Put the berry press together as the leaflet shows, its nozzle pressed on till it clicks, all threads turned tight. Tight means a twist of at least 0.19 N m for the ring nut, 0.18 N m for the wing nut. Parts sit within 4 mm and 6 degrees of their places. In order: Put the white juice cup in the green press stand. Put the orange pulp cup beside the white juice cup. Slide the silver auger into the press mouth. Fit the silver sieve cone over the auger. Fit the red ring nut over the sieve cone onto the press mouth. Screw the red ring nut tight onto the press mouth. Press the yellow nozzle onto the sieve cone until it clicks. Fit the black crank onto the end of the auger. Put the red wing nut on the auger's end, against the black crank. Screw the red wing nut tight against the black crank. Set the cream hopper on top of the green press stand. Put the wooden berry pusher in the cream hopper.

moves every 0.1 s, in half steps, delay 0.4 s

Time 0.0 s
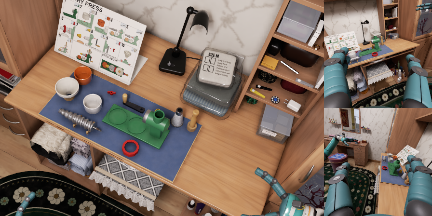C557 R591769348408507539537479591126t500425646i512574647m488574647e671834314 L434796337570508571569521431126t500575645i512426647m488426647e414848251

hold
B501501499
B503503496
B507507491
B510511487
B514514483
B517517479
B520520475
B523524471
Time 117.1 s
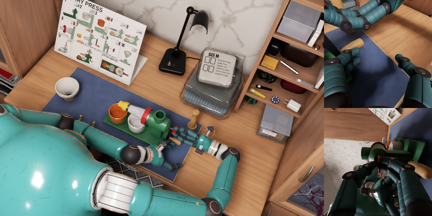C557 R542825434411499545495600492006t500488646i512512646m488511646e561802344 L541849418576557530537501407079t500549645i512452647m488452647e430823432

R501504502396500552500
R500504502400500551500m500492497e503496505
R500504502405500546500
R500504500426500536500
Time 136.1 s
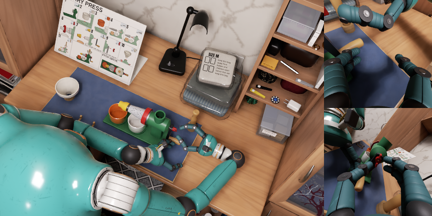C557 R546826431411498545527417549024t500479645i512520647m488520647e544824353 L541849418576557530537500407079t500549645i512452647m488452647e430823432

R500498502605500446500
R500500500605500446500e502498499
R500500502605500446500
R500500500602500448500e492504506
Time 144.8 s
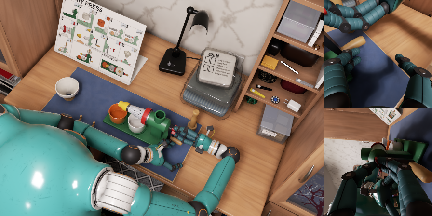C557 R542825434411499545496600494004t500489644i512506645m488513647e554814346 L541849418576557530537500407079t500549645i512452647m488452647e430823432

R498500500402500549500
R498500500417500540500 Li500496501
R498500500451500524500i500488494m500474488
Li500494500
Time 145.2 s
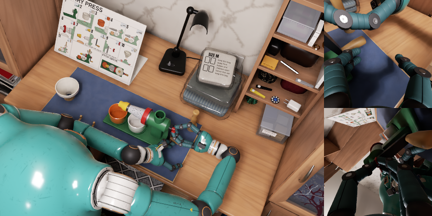C557 R542825435411498545464563432003t500489644i512505645m488514647e556810346 L541849418576557530537500407078t500549645i512455646m488452647e430823432

Ri500491495m500472487 Li500494500
hold
Rt500514493i500495497m500482493 Li500493500
R499496498t500503499i500499499m500497499 Li500492500
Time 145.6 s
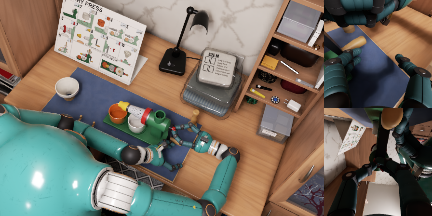C557 R542826435411499546455516412002t500490644i512502644m488516648e558808345 L541849418576557530537500407078t500549645i512455647m488452647e430823432

Rt500499500i500501500m500501500
Rt500498500i500502500m500502500 Li500492500
Rt500497499i500504500m500503499 Li500493500
Rt500495500i500511501m500505499
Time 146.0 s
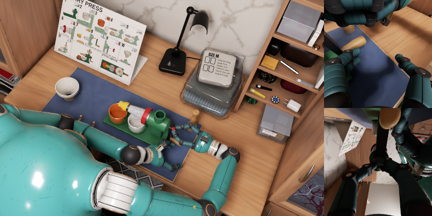C557 R542826435411499546455516412004t500489644i512502644m488517648e558808345 L541849418576557530537500407078t500549645i512455647m488452647e430823432

R505498497507500497500t500492500i500518502m500505499
R521500490521500490500t500493501i500521503m500503499
R535500483532500479500t500497501i500516502m500500499 L495498495i500501500
R539496482538500462500i500505501m500497500 L479490483i500504500
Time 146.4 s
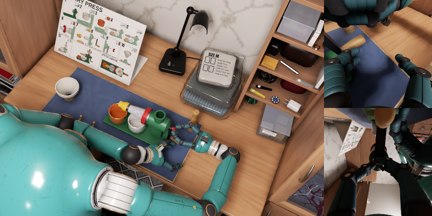C557 R542826434411499546455516412010t500485645i512503644m488521648e558808345 L541849418576557530537500407081t500549645i512449647m488452647e430823432

R537492482539502446500i500498500m500496500 L461478472t500508500i500497500m500492500
R533486483538504433500i500496500 L444468466497500503500t500517500i500488500m500483500e477512509
R530480486538504427500 L428464475489502510500t500519500i500483500m500481500e472508522
R529476490536502424500 L408460505481506520500t500514500e459504542
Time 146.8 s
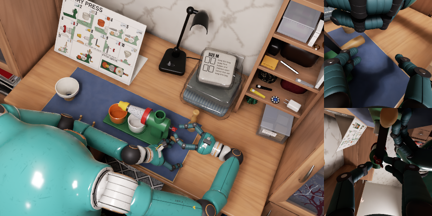C557 R547825432411501546458535417028t500479645i512524646m488524647e559806344 L540849417576557530537500407082t500549645i512447647m488452647e429824432

R526474494534498424500 L394460533473510529500e450500554
R524470495533496421500 L388458542472510531500t500503500e446496557
R524468495533492421500 L385462543475508527500t500500499e443496550
R524470493533488419500 L382466548480504522500t500499500e436498547
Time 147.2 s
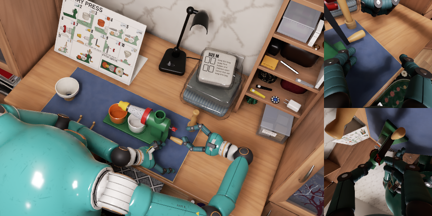C557 R554823429421530552483572433024t500479646i512521646m488520647e563797333 L527842412574562526535497407112t500566646i512436647m488436647e423826437

R526472496531486419500 L384472555483502519500e428498543
R526472496529486419500 L390476567488502516500e420494543
R526472496527486420500 L396480576491500512500e414490542
R526472494523486417500 L402482586493498511500e405480546
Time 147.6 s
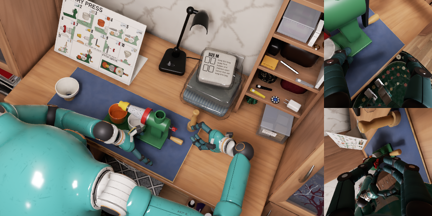C557 R560817428445557561533582453024t500479646i512520646m488520647e564785322 L503834420561579509531486406120t500569645i512432647m488432647e410826448

R526472494521486419500 L409482592498496508500e395460556
R524474493520486424500 L413482599501494504500e389454546
R520480492515488436500 L415486599503492503500e389464526
R514486493511490453500 L416484597506490501500
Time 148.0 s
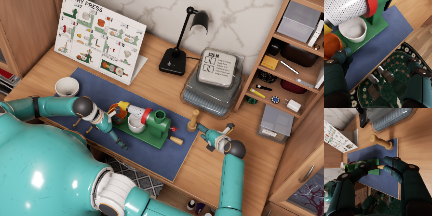C557 R566812427477568570580554473024t500479646i512520646m488520647e562776312 L479829434553585502532482407119t500569646i512432647m488432647e391824457

R510492494506494473500 L411486592508490500500
R507496497503498488500 L406490587511488498500
L401498582513486499500
L394506574514486501500
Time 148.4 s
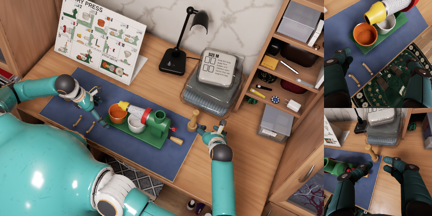C557 R571807426505563578599509486024t500479646i512520646m488520647e559774306 L461825455550586505537484408119t500569646i512432647m488432647e367816464

L392514565514486501500
L397522554514486501500
L410526543512488501500
L434522528508490502500
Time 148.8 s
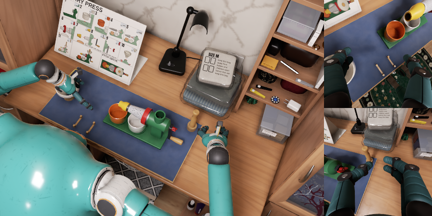C557 R573806425509561579599500488024t500479646i512520646m488520647e559775305 L440824474550585516545491411119t500569646i512432647m488432647e343810457

L459516517506494501500
L482508508504496501500
L495502503
hold
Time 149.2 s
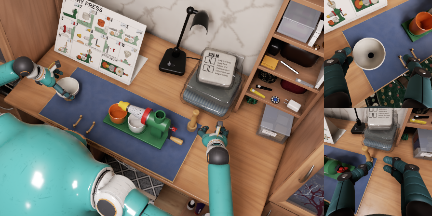C557 R572806425509561579599501488024t500479646i512520646m488520647e559775305 L420828485548583528553499415119t500569646i512432647m488432647e325806443

hold
hold
hold
L502500499
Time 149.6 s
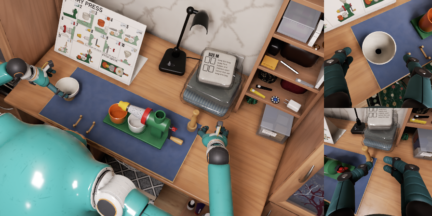C557 R573806425509561579599501488024t500479646i512520646m488520647e559775305 L416829486547583531555501416119t500569646i512432647m488432647e324806441

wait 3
L509518506500502500500
L518534512
L523542518
L525542516t500496500i500504500m500504500
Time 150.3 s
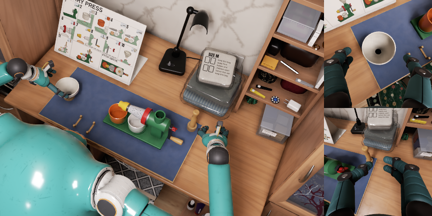C557 R573806425509561579599501488024t500479646i512520646m488520647e559775305 L416829486547583531555501416119t500569646i512432647m488432647e324806441

L520534513t500488500i500511500m500512500
L513522507i500511500
L505510503t500491500i500511500m500511500
Lt500498500i500511500m500511500
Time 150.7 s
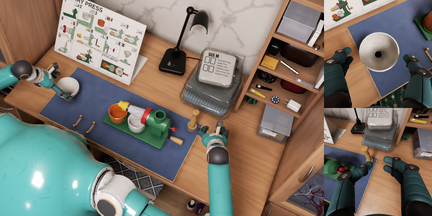C557 R573806425509561579599501488024t500479646i512520646m488520647e559775305 L421838489547583531554501416118t500568646i512433647m488433647e328811442

Lt500508500i500511500m500511500
Lt500503500i500499500m500500501
L500502500t500495501i500499500m500500501
Lt500488502i500503501m500503501
